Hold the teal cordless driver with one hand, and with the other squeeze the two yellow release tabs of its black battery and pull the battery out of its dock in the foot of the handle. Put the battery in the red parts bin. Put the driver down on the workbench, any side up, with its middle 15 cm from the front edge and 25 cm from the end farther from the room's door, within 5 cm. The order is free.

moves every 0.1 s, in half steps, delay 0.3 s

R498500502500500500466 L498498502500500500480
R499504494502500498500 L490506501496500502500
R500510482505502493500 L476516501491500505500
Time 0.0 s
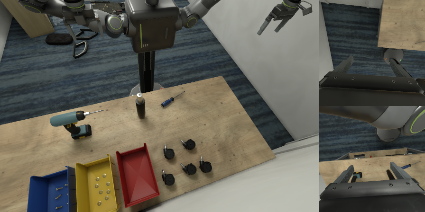C560 R424614403500600500595500530110e365590433 L656614436500600500405500470110e618568498

R503520459511506489500 L457526493485500508500
R506534437516510484500 L437536482477502513500
R507548431520514479500e500536456 L425540467474508514500
R505556431521516479500e498552456 L423536453471512512500e564622508
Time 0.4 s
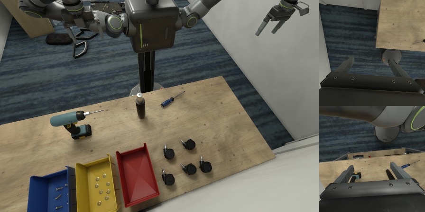C560 R425616398505600504596494528101e364595425 L651618435496600493405494470091e622574504

R502560435520516479500e499574448 L426528445473514512500e563632476
R502568437520520481500e502582451 L429526433473518512500e555630444
R500572439520522481500 L430524426475522511500
R497574446520522481500 L429520422477524509500
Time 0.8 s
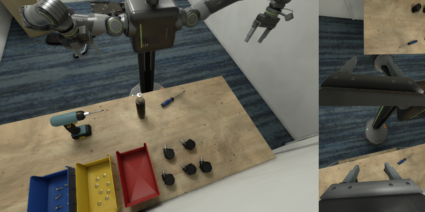C560 R426628383522596519596475515076e364608415 L635625425486595473404480480090e636601506

R494574454520524483500 L427516421477524509500
R493576459520526483500 L423514421475526509500
R493580461520530483500 L419514420475528509500
R491582463520532483500 L417512416475530509500
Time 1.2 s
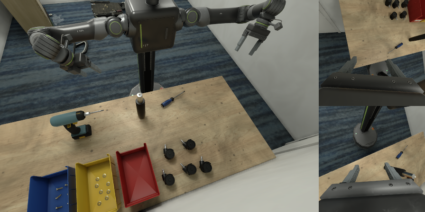C560 R426643371537588529593462496076e365622409 L621630409475589462404472499090e642621492

R489580463520534481500 L414510414473530510500
R485580466521538479500 L412508415473530510500
R484576470521540479500 L411506417473530510500
R482570472521542477500 L409504419471528510500
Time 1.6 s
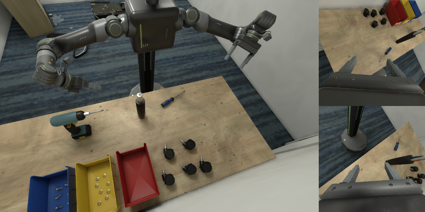C560 R424663361558575531580452464076e366640410 L601633387457577452410468529090e638645461

R478562473519546477500 L411502419469526510500
R476554473520548479500 L411498419469524510500
R475544475520548479500 L409498421471522510500
R471536476519548477500 L409498423471520508500
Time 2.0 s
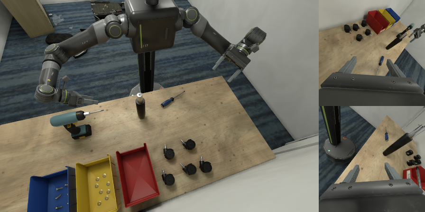C560 R420679353579558520554449433076e365651415 L580635368441562448422471555090e623659438

R467528476520550479500 L410500425472518506500
R465520478520550481500 L410504427474516505500
R459516481520550481500 L410508429476514503500
R453514480520550483500 L410514431478512501500
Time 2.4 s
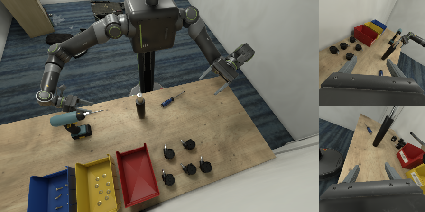C560 R413689347590542495516456412076e364655423 L559635349429547447434481572090e602668422

R449510480522548485500 L411522437480510501500
R445506481522548485500 L414530445482510498500
R441502479523548487500 L428528459486508498500
R439494478523548489500 L452522474492504497500
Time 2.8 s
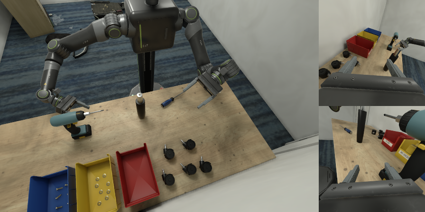C560 R404692342589534470480470407076e361653429 L541637335423538448441491580090e586670414

R442480471521546491500 L476514487496502499500
R449468466518542496500
R461466467514534498500 L504500501
R475470475510524497500
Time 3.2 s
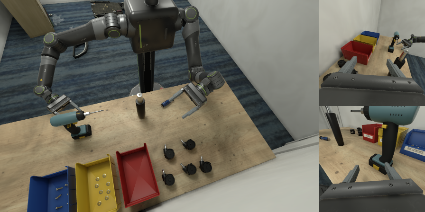C560 R388691335574534442441492420076e358644435 L525643326421534449446500584090e569672409

R486478488504514498500
R496488499
L501498504
hold
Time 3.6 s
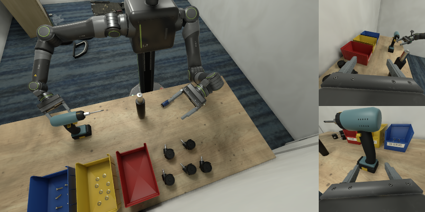C560 R382686329563538432427499432076e357635433 L526643326421534449446500584090e569672409

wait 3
R503494508 L503498506
R503492510 L505498505
hold
L502498504
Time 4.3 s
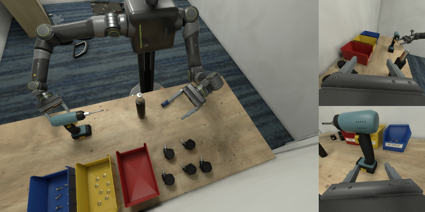C560 R382686329562538431426499432076e356634433 L526643326421534449446500584090e569672409

hold
hold
R512494498
R525494489500500502500
R539498475
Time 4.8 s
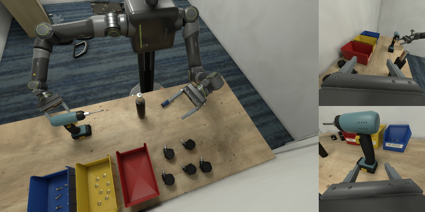C560 R382685329562538431426499432076e356633434 L526643326421534449446500584090e570672410

R546500466500500500500
R546506464
R542510466
R535512471
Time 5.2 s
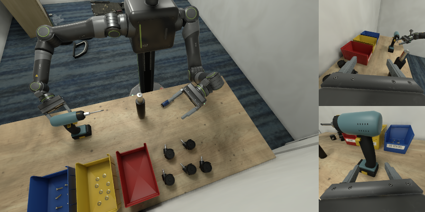C560 R388685324562538432427498432076e358641431 L526643326421534449446500584090e570672410

R527512476
R522510481
R518506486
R513504492
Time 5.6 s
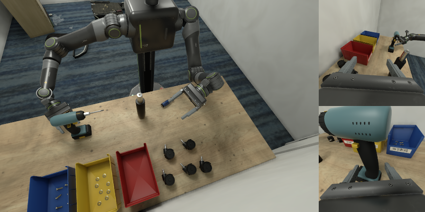C560 R397688316562538432427499432076e362654426 L526643326421534449446500584090e569672410

R508502497
R504500501
hold
hold
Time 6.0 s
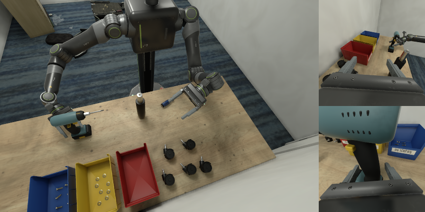C560 R400690313562538432427499432076e365658423 L526643326421534449446500584090e569672410

R500496502500500500460
R500496502500500500460
R502498504500500500460
hold
R501498504500500500460
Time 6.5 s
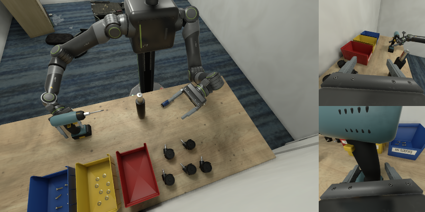C560 R400690312562538432426499432076e365658423 L526643326421534449446500584090e569672410

R501496504498500500460
R501496504498500500490
R501496504500500500490
R501496504500500500490
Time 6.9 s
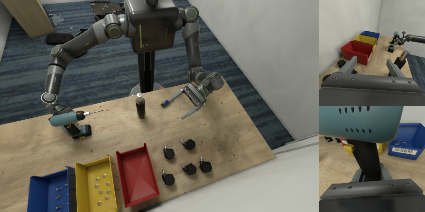C560 R400690312562538432426499432044e365658423 L526643326421534449446500584090e569672410

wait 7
R498496502
hold
hold
hold
R498488502 L484492498
R500478502 L463488491
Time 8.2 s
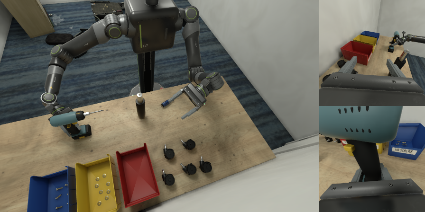C560 R400690312563538432427499432043e365659423 L526643326421534449446500584090e569672410

R508456503 L437480484
R523436505500498498500 L423474482
R547422502500494498500 L434478486
R574420498500492498500 L457486492
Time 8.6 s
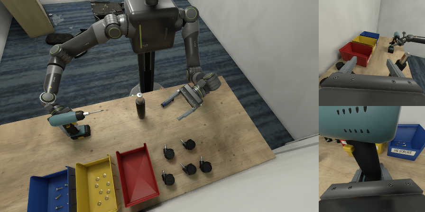C560 R400688312562539432426499432043e365657423 L520642324421534449446500584090e566671408

R598424493500490498500 L484492498
R610430492500488498500 L498496502
R614434491499488496500
R614434489499488496500
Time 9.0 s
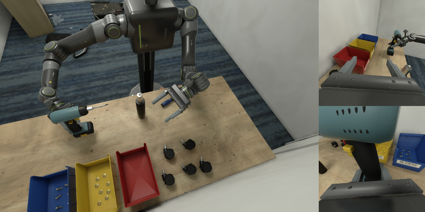C560 R415672310566539436430499428043e364650418 L507638320421534449446500584090e555666404

R612432490500490498500 L501498506
R610428490498492498500
R610426490498494496500
R610424490498494498500
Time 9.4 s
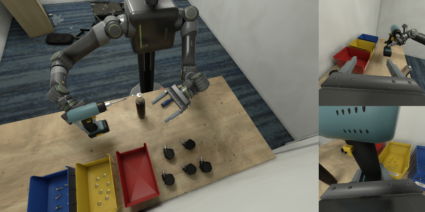C560 R440658307571539441437499423043e374659404 L507638320421534449446500584090e555666404

R610426492500492498500
R610426494500490498500
R606430494500490498500
R596436496500492498500
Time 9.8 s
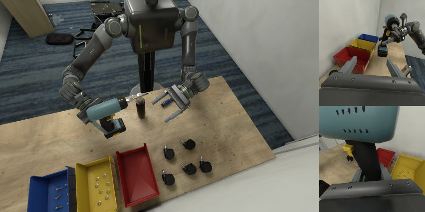C560 R461646304573538444440498420043e388664391 L507638320421534449446500584090e555666405

R574448498498494498500
R547464502498496498500
R521480503 L499496506
hold
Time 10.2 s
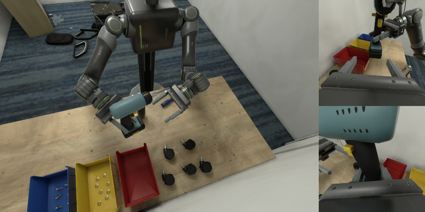C560 R485632301577539449445498416043e416662373 L507638320421534449446500584090e555666405

hold
hold
hold
hold
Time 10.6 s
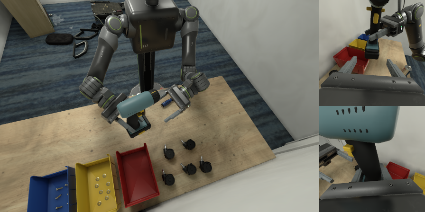C560 R488630300577538450446498416043e418662372 L507638320421534449446500584090e555666404

R503492508502500498500
R503492506 L503496508
hold
R501494506
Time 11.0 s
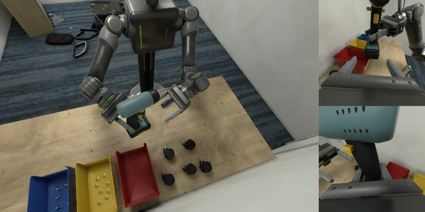C560 R488630300577538450446498416043e419662371 L507638320421534449446500584090e555666404

hold
hold
L490502497
L476508489
L457514479498502500500
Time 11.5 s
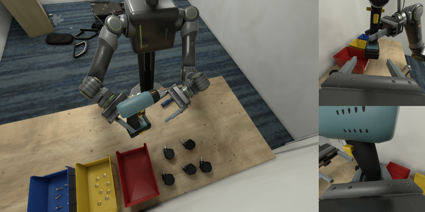C560 R488630301578538450446499416043e419662371 L507638320421534449446500584090e555666405

L442518469
L437522466
L441522467
L452518474
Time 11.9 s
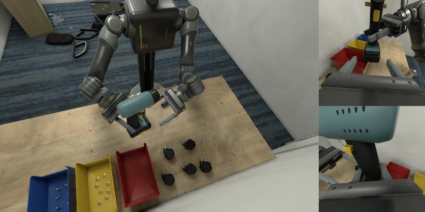C560 R488630301578538450446499416043e419662371 L498641314420534450447500585090e549663403

L465512482
L479508491
L490502497
L496500502
